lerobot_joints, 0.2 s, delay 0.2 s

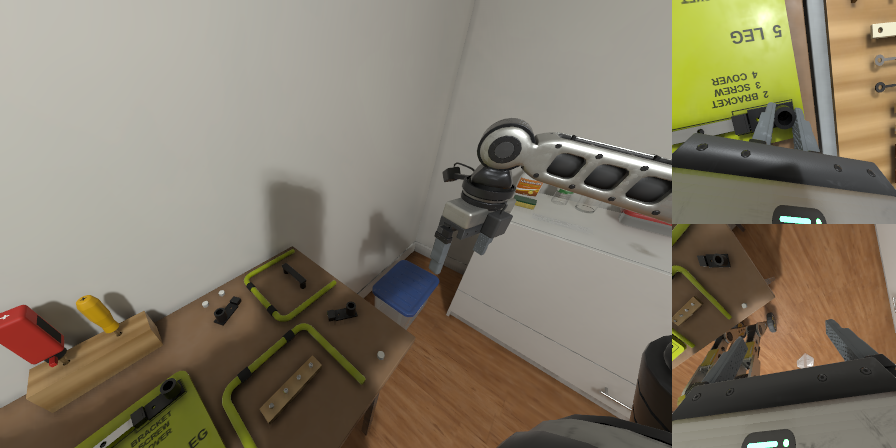R joints 68 93 -56 123 97 -99 31, 310 -390 272, 0 0 -100, 0 -100 0, 110. L joints 63 79 -98 66 -87 78 -14, 261 601 36, -39 2 -92, 1 100 2, 24. Torso joints 468. Base. Head -25 34. Camera 120 -39 561, 75 -36 -55, -43 -90 0
{"right_j1.pos": 68.1, "right_j2.pos": 92.7, "right_j3.pos": -56.2, "right_j4.pos": 123.1, "right_j5.pos": 97.3, "right_j6.pos": -99.2, "right_j7.pos": 31.4, "right_grip.pos": 100, "left_j1.pos": 62.8, "left_j2.pos": 79.1, "left_j3.pos": -98.0, "left_j4.pos": 65.9, "left_j5.pos": -87.0, "left_j6.pos": 78.4, "left_j7.pos": -13.6, "left_grip.pos": 22, "t1.pos": 468.0, "forward.pos": 0.0, "left.pos": 0.0, "turn_left.pos": 0.0, "pan.pos": -25.5, "tilt.pos": 33.6}

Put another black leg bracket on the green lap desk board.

{"right_j1.pos": 68.1, "right_j2.pos": 92.7, "right_j3.pos": -56.2, "right_j4.pos": 123.1, "right_j5.pos": 97.3, "right_j6.pos": -99.3, "right_j7.pos": 31.4, "right_grip.pos": 100, "left_j1.pos": 62.7, "left_j2.pos": 79.1, "left_j3.pos": -98.0, "left_j4.pos": 65.8, "left_j5.pos": -87.0, "left_j6.pos": 78.3, "left_j7.pos": -13.6, "left_grip.pos": 44, "t1.pos": 467.9, "forward.pos": 0.1, "left.pos": 0.1, "turn_left.pos": 0.0, "pan.pos": -25.5, "tilt.pos": 33.6}
